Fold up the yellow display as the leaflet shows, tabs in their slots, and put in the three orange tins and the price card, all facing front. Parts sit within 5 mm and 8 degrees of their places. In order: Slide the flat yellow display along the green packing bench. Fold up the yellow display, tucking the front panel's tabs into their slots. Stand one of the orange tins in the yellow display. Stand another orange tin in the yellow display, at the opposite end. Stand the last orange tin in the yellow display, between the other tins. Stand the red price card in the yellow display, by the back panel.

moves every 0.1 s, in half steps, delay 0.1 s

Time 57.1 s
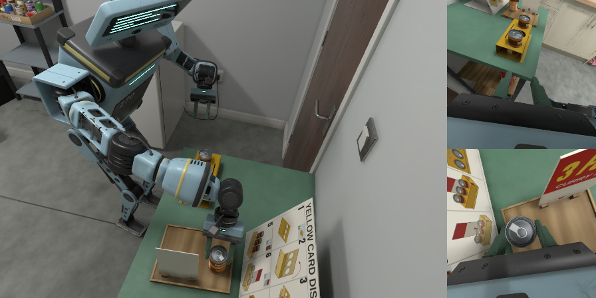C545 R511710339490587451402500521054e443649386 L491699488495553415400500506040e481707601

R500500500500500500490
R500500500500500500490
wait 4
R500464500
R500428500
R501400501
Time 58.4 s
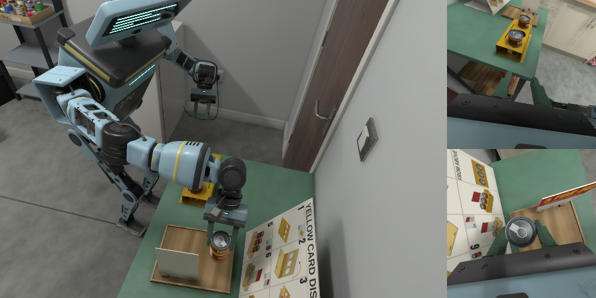C545 R511688340492587451401500517054e440637385 L491699488495553415400500506040e481707601

R495486527499464499500
R496498528500464500500
R499498528500462500500
R498498527500462500500
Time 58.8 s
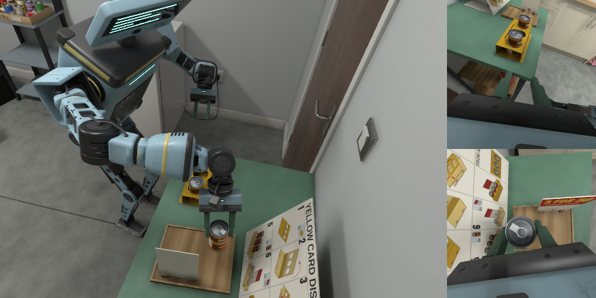C545 R510684346505586450400501491054e430632378 L491699488495553415400500506040e481707601

R496498528500462500500
R495498530500462500500
R496498528500464500500
R496498528500464500500
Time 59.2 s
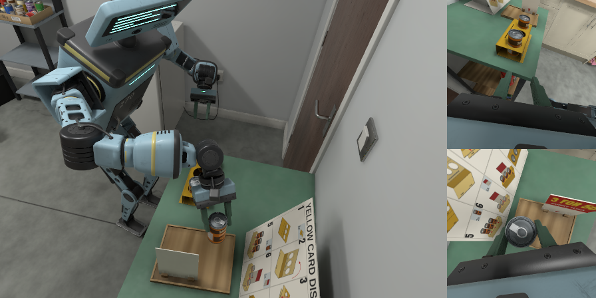C545 R509684352519586453407500462054e421631373 L491699488495553415400500506040e481707601

R496500528500462500500
R495498530500462500500
R495498530500464500500
R495498530499464499500e471500489
